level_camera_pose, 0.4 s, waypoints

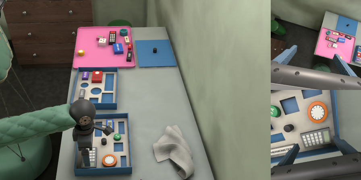R -163 903 704, 0 100 0, 6 0 -100, 103. L -329 487 1802, 43 90 6, 14 0 -99, 110. Base. Camera 966, 1 65 76, 100 -2 0
R459726426500600500506500400103 L418622701543590506514500401110 B500500500

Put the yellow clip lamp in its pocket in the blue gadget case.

R455721450500600500506500400063
